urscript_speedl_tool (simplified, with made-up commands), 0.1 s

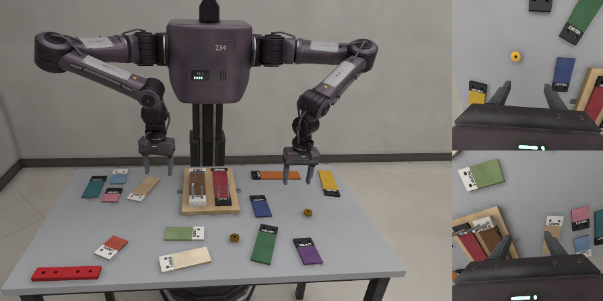R -214 581 938, 0 100 -1, -99 0 12, 70. L 263 602 931, 0 100 -1, -100 0 -8, 70. Base. Camera 1553, 1 47 88, 100 -3 0

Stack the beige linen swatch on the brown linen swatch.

right: speedl(in_tool([-0.001, 0.232, 0.012, 0.03, 0.01, 0.39]), a=5)
right: rq_move(93)
left: speedl(in_tool([0.000, 0.000, 0.000, 0.00, 0.00, 0.00]), a=5)
left: rq_move(92)
set_base([0.000, 0.000, 0.00])
